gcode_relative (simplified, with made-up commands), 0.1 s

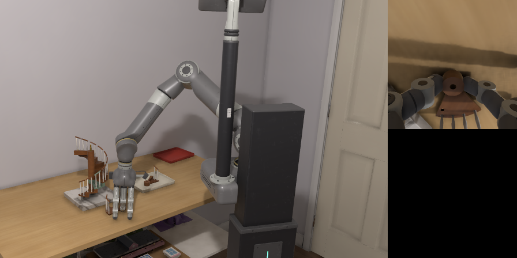R 299 475 23, -1 6 -100, -99 12 2, 21, tips 0 -23 175, 30 95 176, 0 22 178, -30 95 176. Base. Camera -1366 643 873, 92 -26 -29, -26 -96 4

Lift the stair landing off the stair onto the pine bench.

G91 G1 X0.3 Y0.0 Z-0.2 A0.1 B0.0 C0.2 S8.2
M100 (thumb) 0.0 -6.6 2.0
M100 (middle) 0.0 10.1 3.5
